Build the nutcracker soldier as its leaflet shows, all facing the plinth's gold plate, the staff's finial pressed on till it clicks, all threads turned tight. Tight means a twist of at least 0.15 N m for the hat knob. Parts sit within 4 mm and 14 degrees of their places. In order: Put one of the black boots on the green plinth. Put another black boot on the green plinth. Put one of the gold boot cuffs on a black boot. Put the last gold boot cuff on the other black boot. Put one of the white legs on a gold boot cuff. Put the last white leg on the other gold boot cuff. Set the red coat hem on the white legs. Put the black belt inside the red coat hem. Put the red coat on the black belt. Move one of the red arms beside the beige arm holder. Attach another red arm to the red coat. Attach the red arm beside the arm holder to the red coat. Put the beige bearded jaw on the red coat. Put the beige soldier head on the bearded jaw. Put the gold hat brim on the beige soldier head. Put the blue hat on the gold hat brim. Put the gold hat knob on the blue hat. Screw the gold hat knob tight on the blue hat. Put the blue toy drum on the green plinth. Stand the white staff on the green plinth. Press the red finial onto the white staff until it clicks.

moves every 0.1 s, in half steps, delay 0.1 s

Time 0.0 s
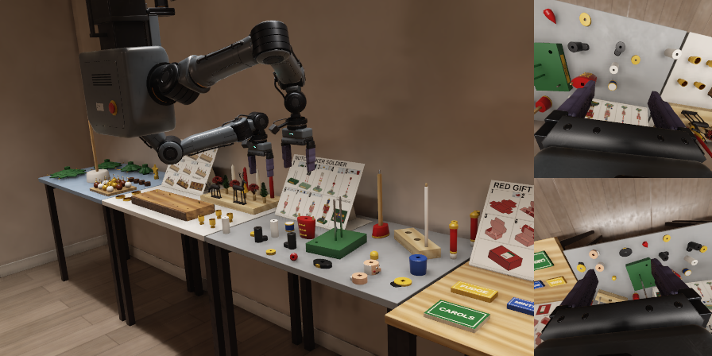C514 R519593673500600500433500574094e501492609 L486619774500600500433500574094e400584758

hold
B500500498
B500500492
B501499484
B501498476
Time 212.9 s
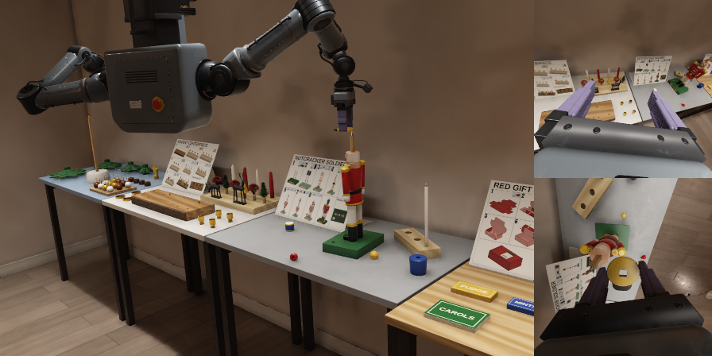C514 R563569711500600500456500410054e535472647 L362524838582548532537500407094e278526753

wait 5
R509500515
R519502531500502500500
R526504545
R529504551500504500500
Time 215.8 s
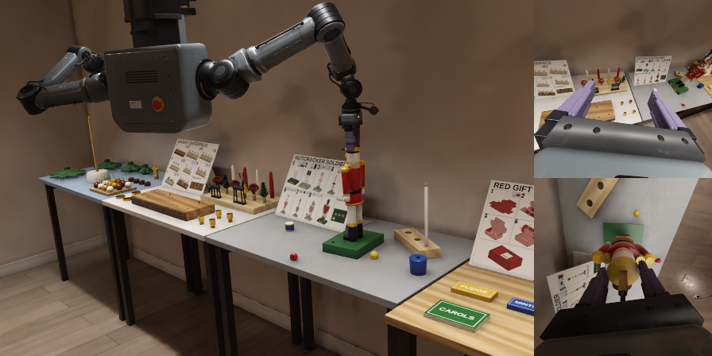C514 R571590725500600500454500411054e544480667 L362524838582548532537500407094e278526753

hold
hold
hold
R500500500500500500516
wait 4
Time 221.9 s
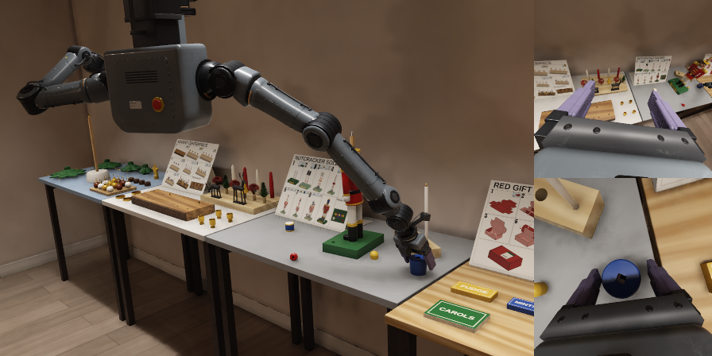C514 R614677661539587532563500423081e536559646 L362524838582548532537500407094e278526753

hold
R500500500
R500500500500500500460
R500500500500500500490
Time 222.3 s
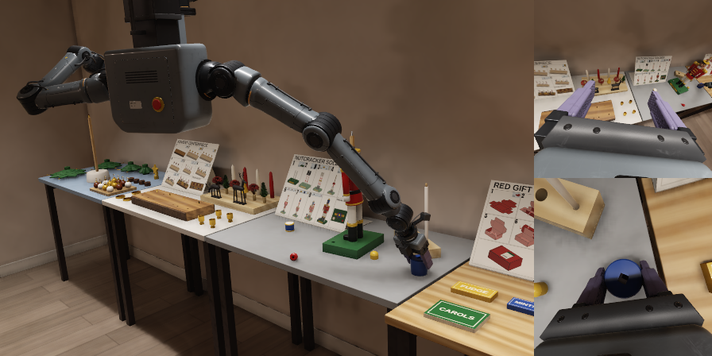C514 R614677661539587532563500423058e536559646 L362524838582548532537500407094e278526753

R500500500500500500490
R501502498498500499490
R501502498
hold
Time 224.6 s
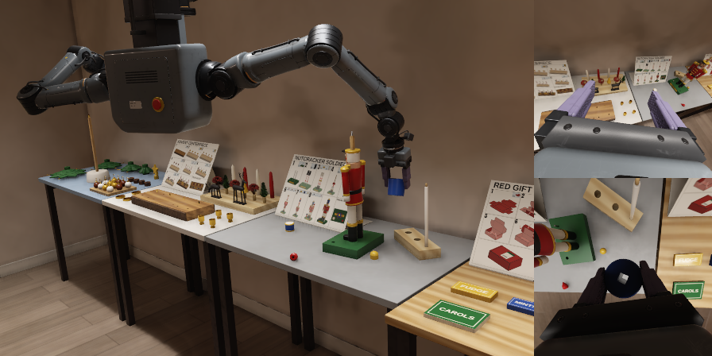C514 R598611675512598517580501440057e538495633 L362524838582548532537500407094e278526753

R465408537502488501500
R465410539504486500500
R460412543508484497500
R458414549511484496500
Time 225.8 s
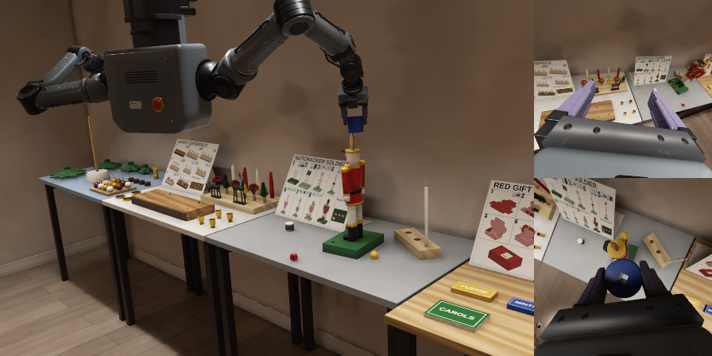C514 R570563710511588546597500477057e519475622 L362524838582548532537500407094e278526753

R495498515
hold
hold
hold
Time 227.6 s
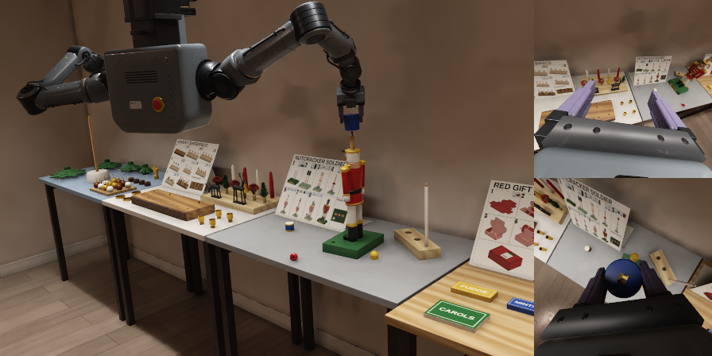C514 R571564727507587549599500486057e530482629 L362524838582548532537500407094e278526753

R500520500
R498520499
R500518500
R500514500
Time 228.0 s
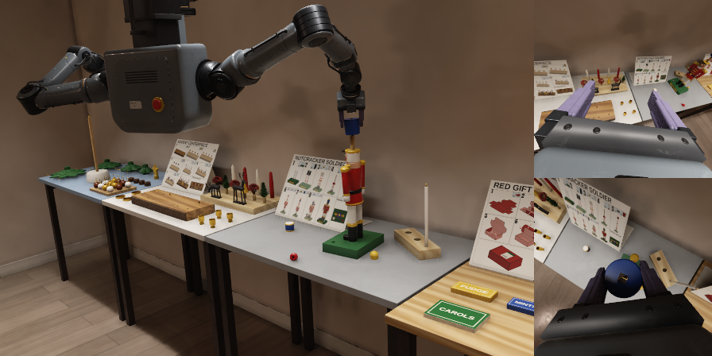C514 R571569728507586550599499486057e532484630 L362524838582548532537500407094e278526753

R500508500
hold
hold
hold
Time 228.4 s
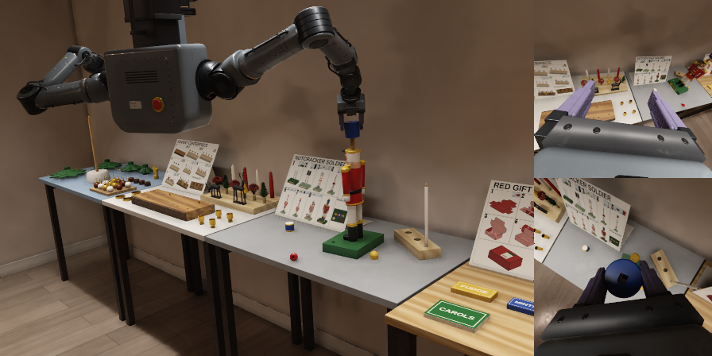C514 R571571728507586550599500486057e532484630 L362524838582548532537500407094e278526753

R500510500
R500522500
R500536500
R500544500
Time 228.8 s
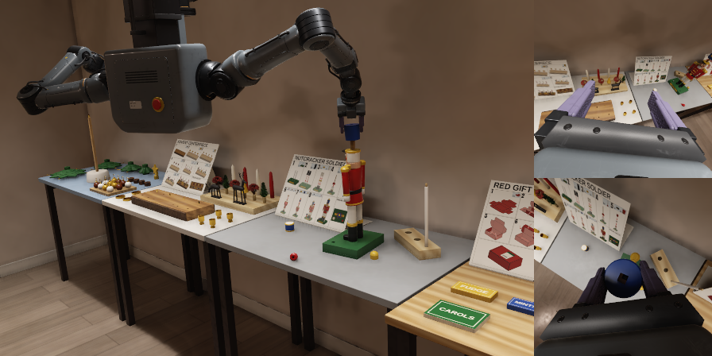C514 R571574728507586550599499486057e533485630 L362524838582548532537500407094e278526753

R500538500
R498526499
R501516498
R501512498
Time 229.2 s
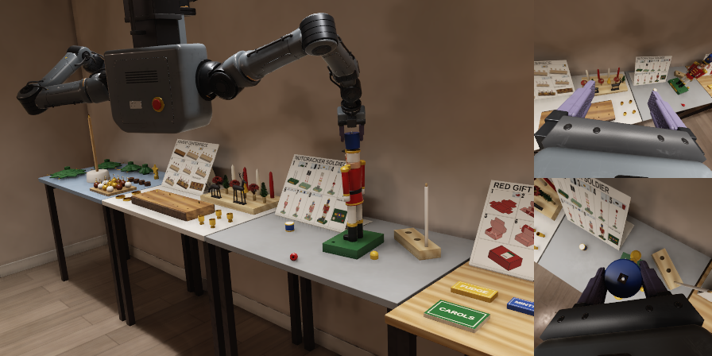C514 R571581728507586550599500486057e535489631 L362524838582548532537500407094e278526753

hold
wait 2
R500502500498500499514
hold
hold
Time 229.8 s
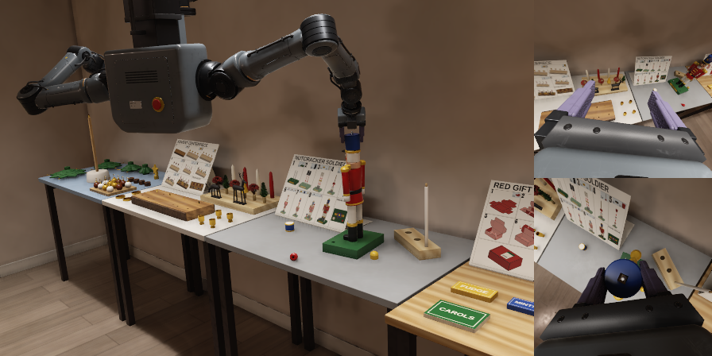C514 R571582728507586550599500486057e536490631 L362524838582548532537500407094e278526753

hold
R500500500
hold
R498492495
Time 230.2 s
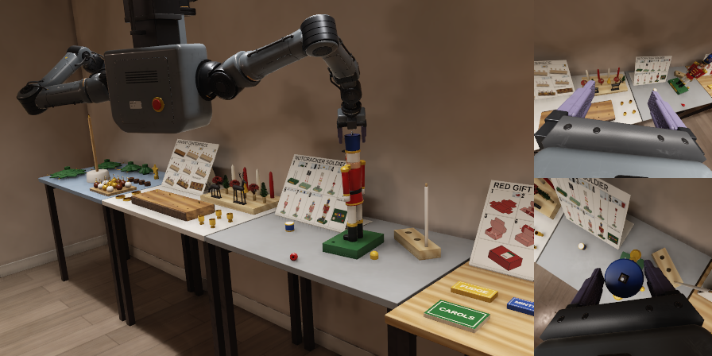C514 R571583728507587550599500486071e536490632 L362524838582548532537500407094e278526753

R497478488
R497460477
R498446466
R503446455497506501500
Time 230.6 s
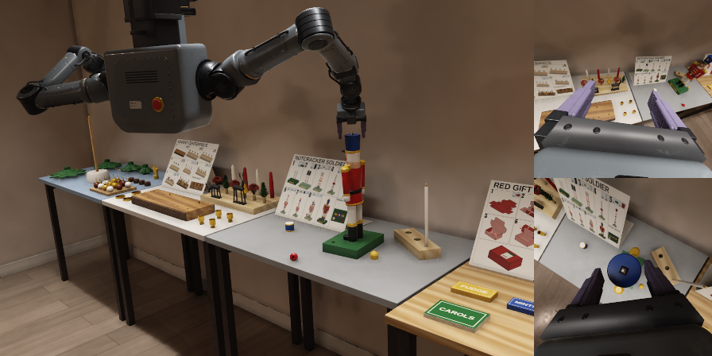C514 R570576724507586550599499486071e533485630 L362524838582548532537500407094e278526753

R509460442496514500500
R518478438493520501500
R521498435488526501500
R522516442488530503500
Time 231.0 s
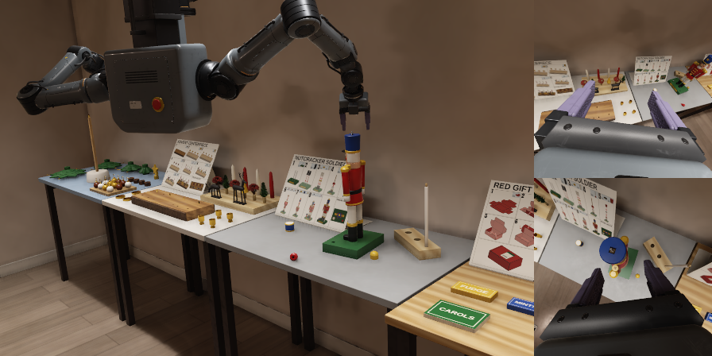C514 R573569713512588546597499477071e523476625 L362524838582548532537500407094e278526753

R520530452488532503500
R517544457487532505488
R515556463489534506500
R512566468490534508483
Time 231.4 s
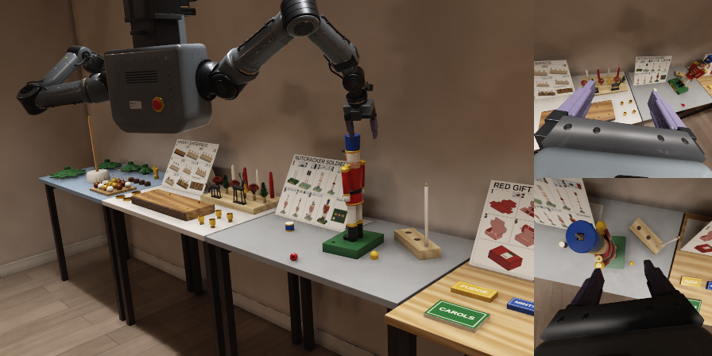C514 R578576701519593532588498452071e523475626 L362524838582548532537500407094e278526753

R509574476490534508500
R508580482490534508500
R509586486491534509500
R507592490490534511500
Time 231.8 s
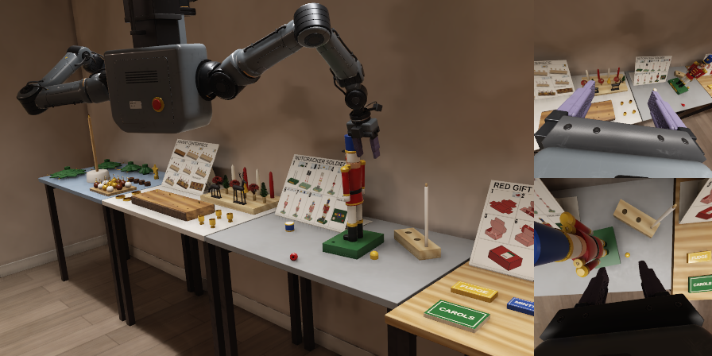C514 R580593696519596520572500431054e531483629 L362524838582548532537500407094e278526753

R503596493490534511500
R504600495493534510500
R503602497495534511500
R503604499496534509500
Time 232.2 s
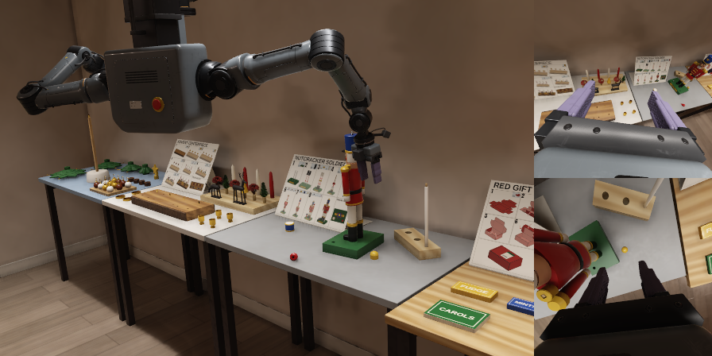C514 R581615694515598509551500414054e541500635 L362524838582548532537500407094e278526753

R502604501496532509500
R501604503496532509500
R503604503496532509500
R503604503498532508500
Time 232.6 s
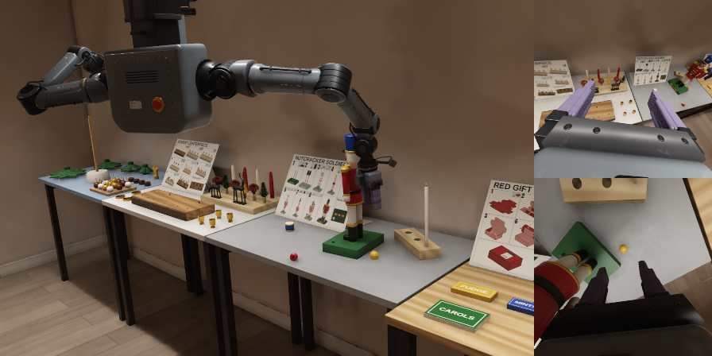C514 R581639694508600503528501404054e545523640 L362524838582548532537500407094e278526753

R503604503498530508500
R504598502497528507500
R503590503499526506500
R504570502500522504500
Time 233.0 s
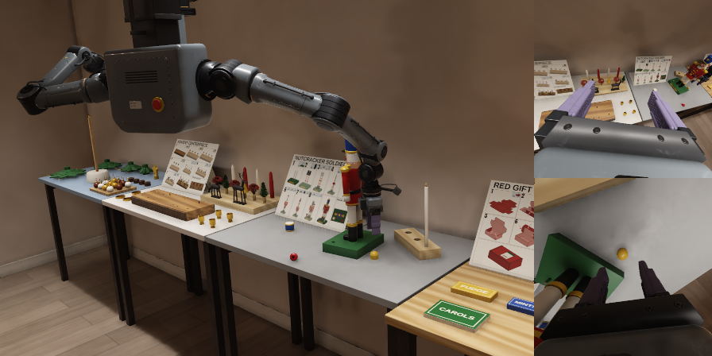C514 R582661695502600500505500400054e543545648 L362524838582548532537500407094e278526753

R503546499499514502500
R504524502500508500500
hold
R500502500
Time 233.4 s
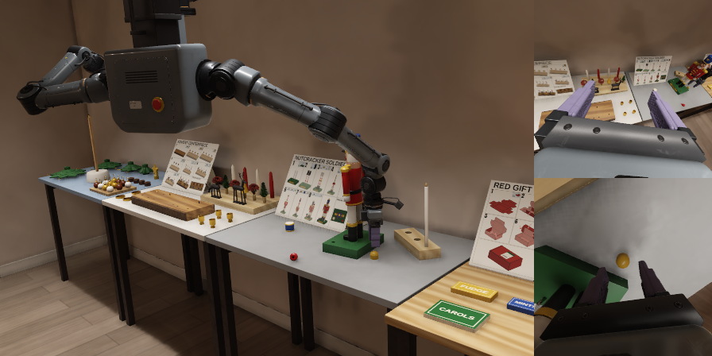C514 R582671695500600500495500400054e541555654 L362524838582548532537500407094e278526753

hold
hold
hold
R500512500
R500528500
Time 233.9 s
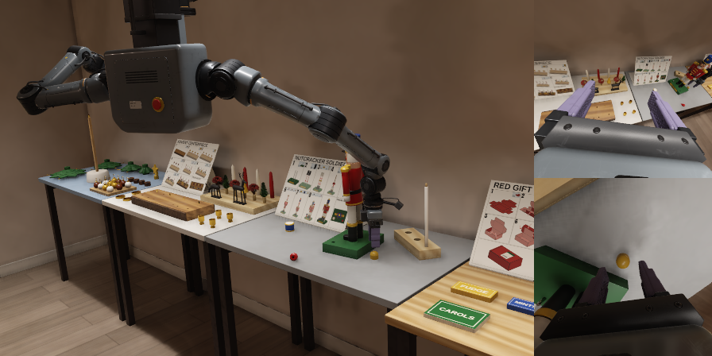C514 R582671695500600500495500400054e541555654 L362524838582548532537500407094e278526753

R497546501
R497554501
R499544502
R500528500
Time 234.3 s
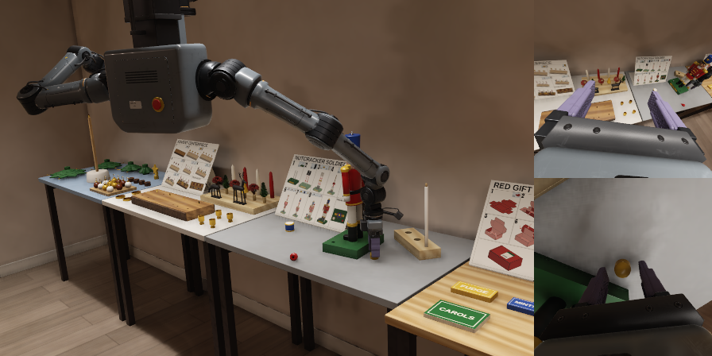C514 R582681695499600500495500400054e539561660 L362524838582548532537500407094e278526753

R503512499
hold
hold
R499500502500500500460
R500500500500500500460
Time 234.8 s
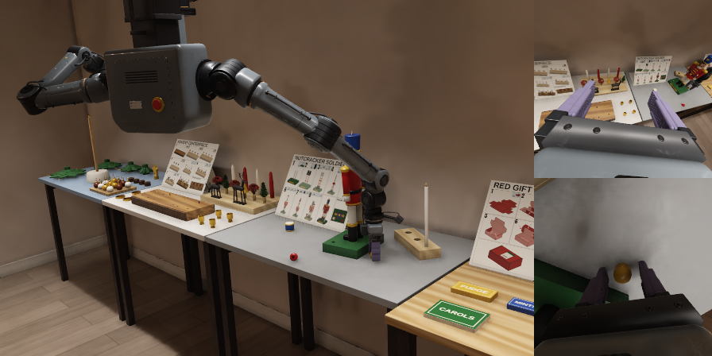C514 R582683695500600500495500400054e538564663 L362524838582548532537500407094e278526753

R500500500500500500460
hold
R500500500500500500460
R500500500500500500467
hold
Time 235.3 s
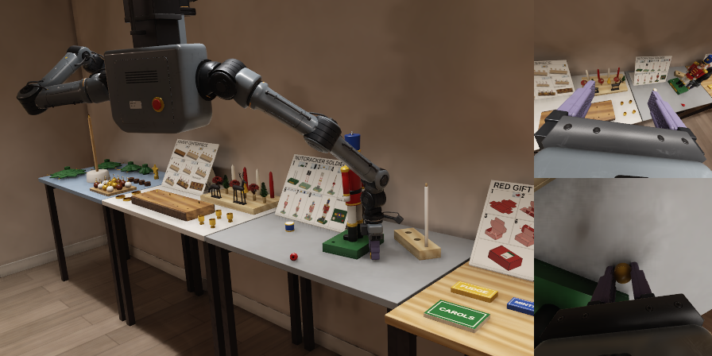C514 R582683695500600500495500400029e538564663 L362524838582548532537500407094e278526753

hold
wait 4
R500484500
R498464499
R494438495499502497500
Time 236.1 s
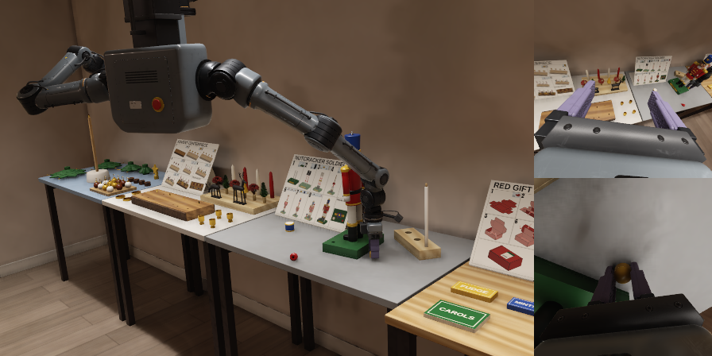C514 R582681695500600500495500400029e538563662 L362524838582548532537500407094e278526753

R486418491501504498500
R477406487502506496500
R469404486502508496500
R466404487503508499500
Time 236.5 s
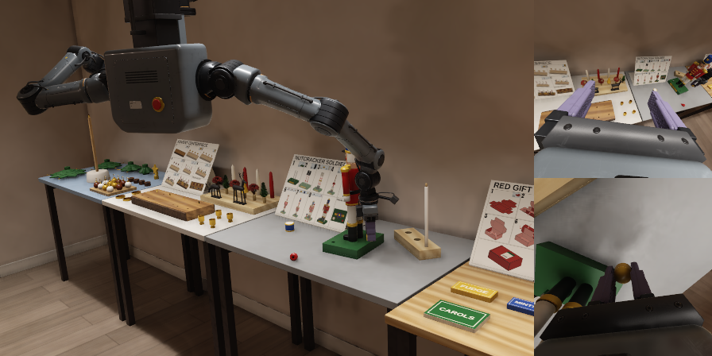C514 R579665694503600500493501400029e542549648 L362524838582548532537500407094e278526753

R467404489502508501500
R469404490502508501500
R469404490502510501500
R473402492502510501500
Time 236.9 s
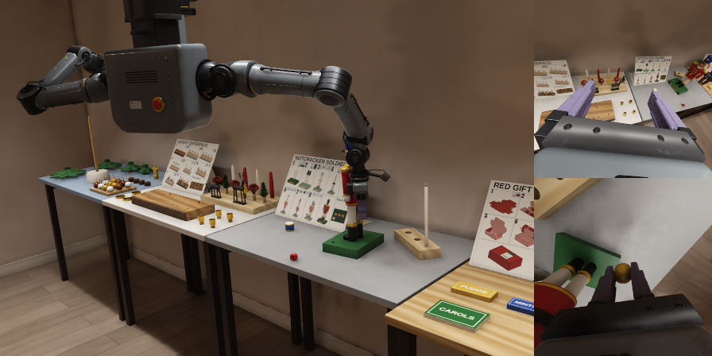C514 R571641691505600502486502401029e544526639 L362524838582548532537500407094e278526753

R474402495502510501500e489396490
R475400497502510501500e481404489
R478400501501510503500
R480400504501512503500
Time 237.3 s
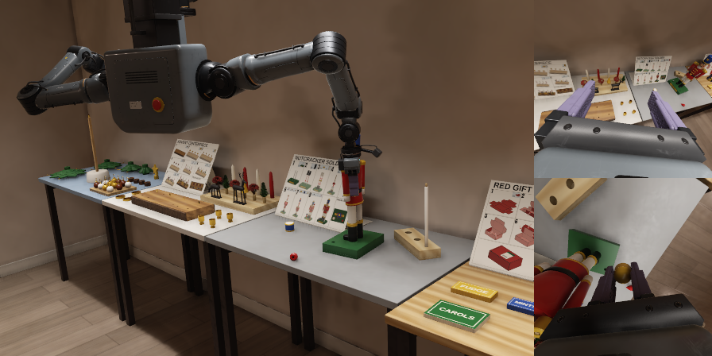C514 R565619690505600502478504402029e542502637 L362524838582548532537500407094e278526753

R481400509501512503500
R483400512501510503500
R489402519501510503500
R494404528499512502500
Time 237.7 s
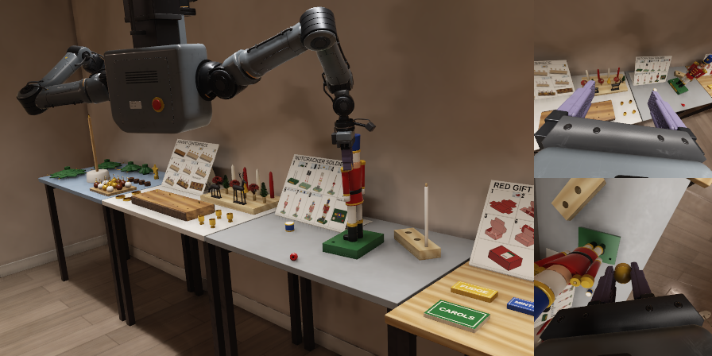C514 R561600691504600503471504404029e535485634 L362524838582548532537500407094e278526753

R496406538498512504500
R503412550498512504500
R511422558498512504500
R519442564498510504500
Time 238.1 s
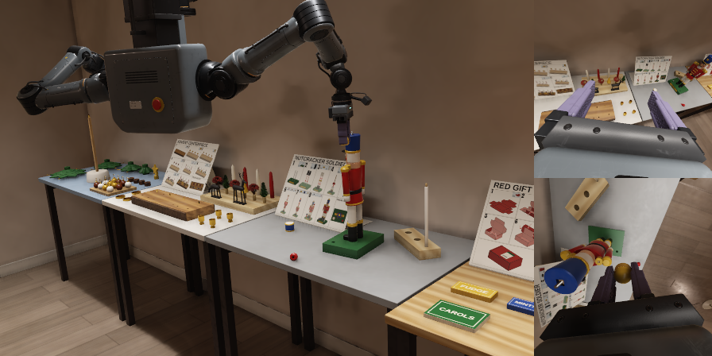C514 R561577701503600502461502408029e533479635 L362524838582548532537500407094e278526753

R523460566498508504500e525488560
R517478550498506504500
R512488532
R507496514
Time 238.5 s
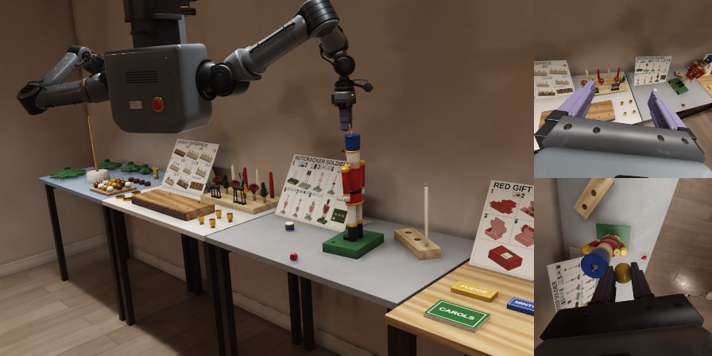C514 R564569713500600500456500410029e537477647 L362524838582548532537500407094e278526753

hold
R500500500
hold
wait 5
R508500512
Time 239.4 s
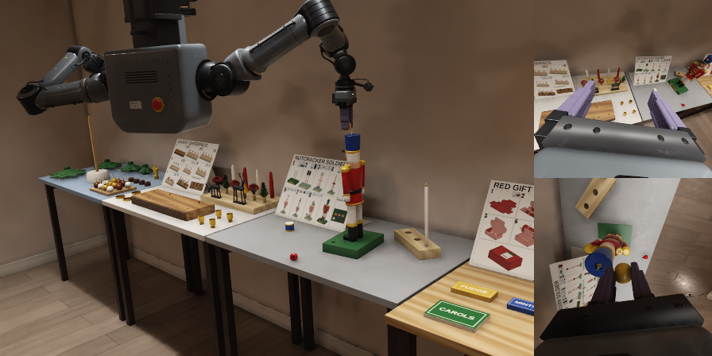C514 R565569714500600500456500410029e538476648 L362524838582548532537500407094e278526753

R514502526
R522504539
R524506544
R521508536
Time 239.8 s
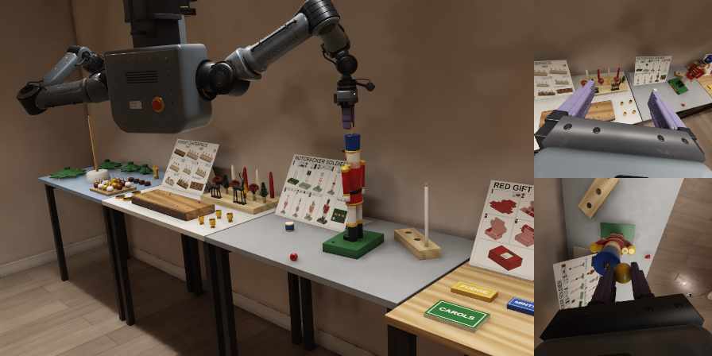C514 R568569719500600500456500410029e539475655 L362524838582548532537500407094e278526753

R515510525
R508512512
R503514503
R500514500
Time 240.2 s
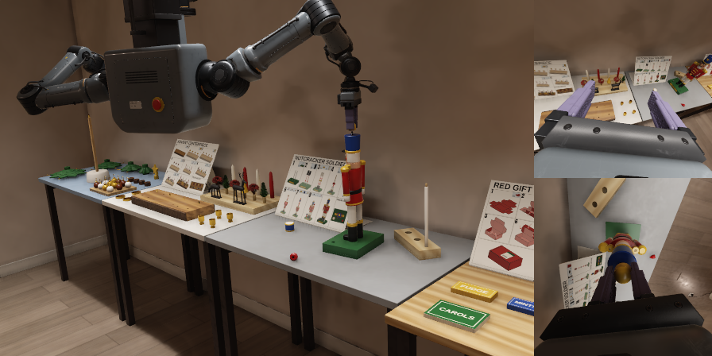C514 R571571725500600500456500410029e541475662 L362524838582548532537500407094e278526753

R498514499
R498512499
R500508500
R500504500
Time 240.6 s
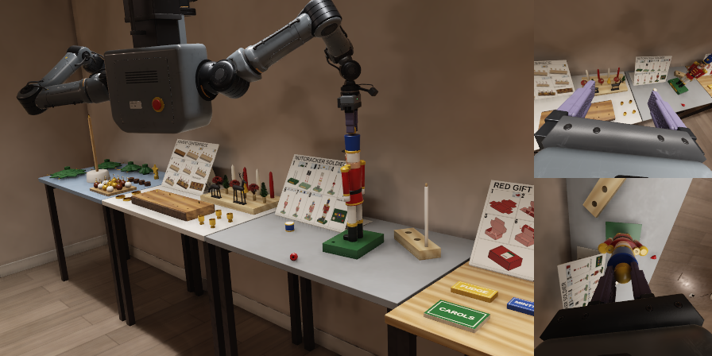C514 R571574725500600500456500410029e541476662 L362524838582548532537500407094e278526753

hold
hold
R499504497500542500500
R499504497500586500500
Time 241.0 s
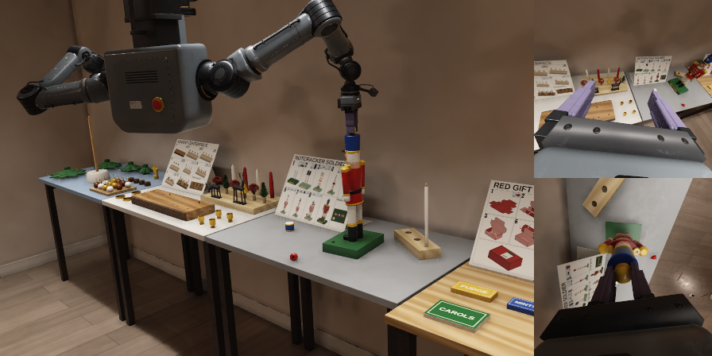C514 R571574725500600500453500412029e541476662 L362524838582548532537500407094e278526753

R498504499500600500500
R498504499500600500500
R500504500500600500500
R500504500502602501500
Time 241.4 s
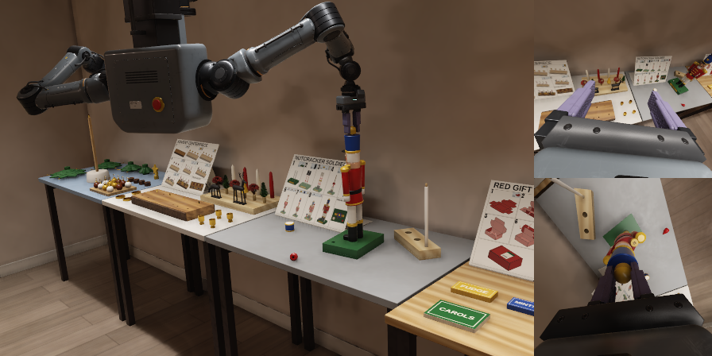C514 R571574725500600500405500468029e543480660 L362524838582548532537500407094e278526753

R500504500502602501500e502504496
R500502500500602500500
R498502499500602500500
R498502499500602500500e499498502
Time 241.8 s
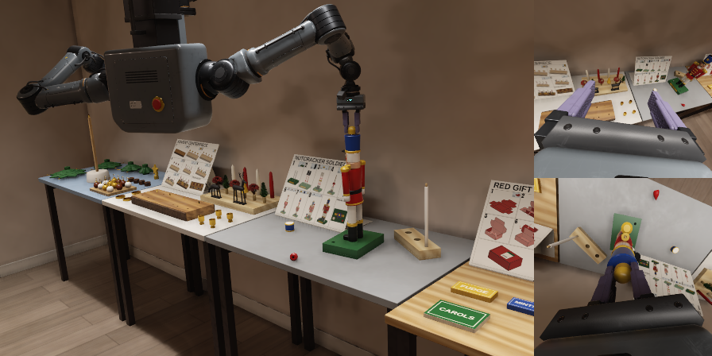C514 R571574725500600500410500543029e544482660 L362524838582548532537500407094e278526753

R500502500500600500500
R500502500500594500500
R500502500500558500500
hold
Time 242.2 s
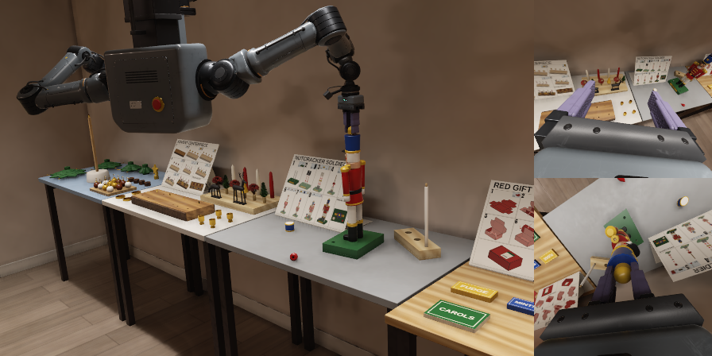C514 R571574725501600500454500589029e544483659 L362524838582548532537500407094e278526753

hold
hold
R500502500500500500512
hold
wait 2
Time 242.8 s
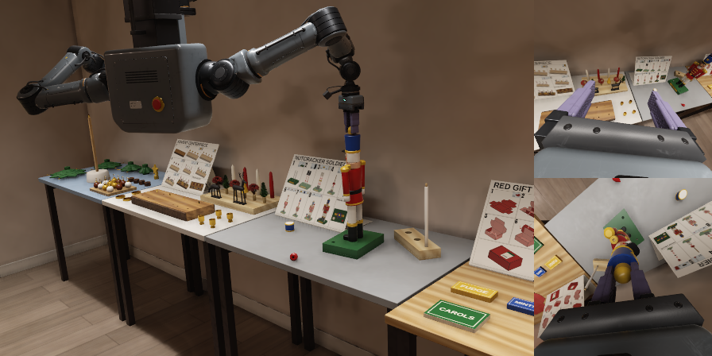C514 R571574725500600500462500593029e545483659 L362524838582548532537500407094e278526753

hold
hold
R500500500500476500500
R500500500500434500500
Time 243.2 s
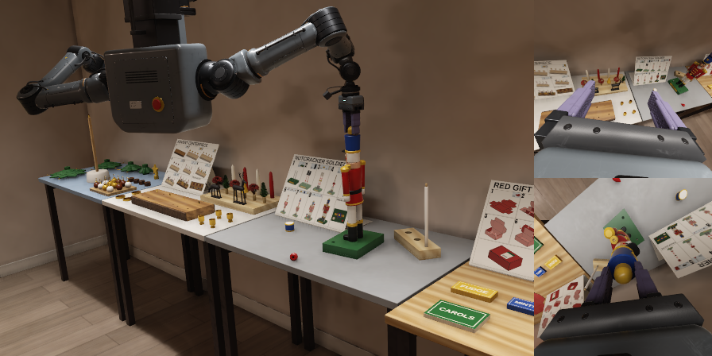C514 R571575725500600500460500592041e545483659 L362524838582548532537500407094e278526753

R500500500500404500500
R501500498500396500500
R500500500500396500500
R500500500500396500500e488472512
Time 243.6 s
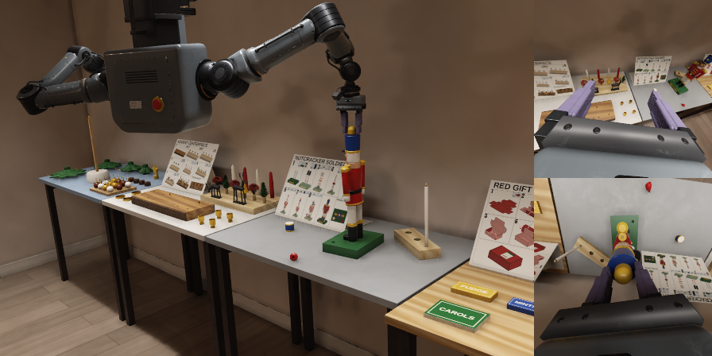C514 R571575725500600500415500552041e543480660 L362524838582548532537500407094e278526753

R500500500500396500500
R500498500500396500500
R500500500500396500500
R500500500500396500500
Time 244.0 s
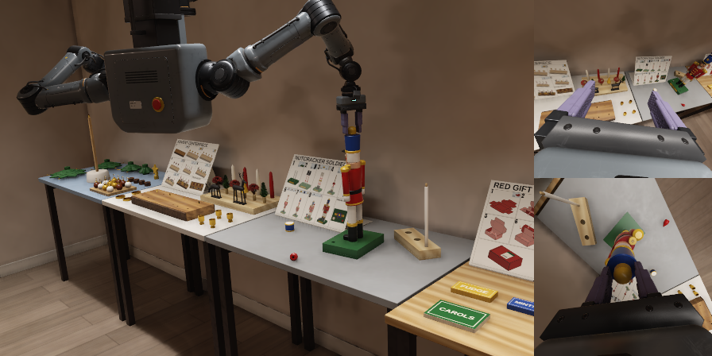C514 R571575725500600500406500465041e541475663 L362524838582548532537500407094e278526753

R500500500501396498500
R501500498501396498500
R501500498500396500500
R500500500500396500500
